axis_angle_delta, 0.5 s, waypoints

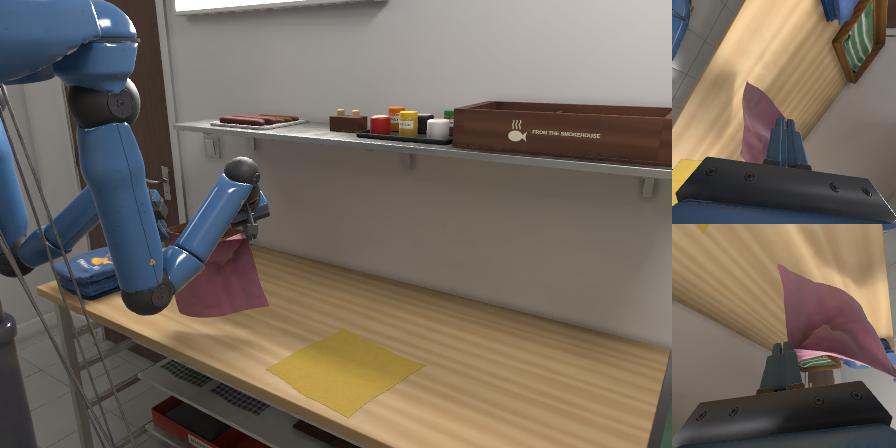R 476 -168 290, 46 36 -81, -80 56 -21, 2. L 369 34 285, 56 18 -81, 72 37 58, 2. Base. Camera -509 -1057 724, 80 51 -30, 53 -84 -2

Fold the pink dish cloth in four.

right position: 0.0 0.1 0.0; rotation: -0.46 -0.37 0.81 58.3; gripper: 0.1
left position: 0.2 -0.3 0.1; rotation: -0.45 -0.62 -0.64 0.1; gripper: 0.0
base: 0.0 0.0 0.0
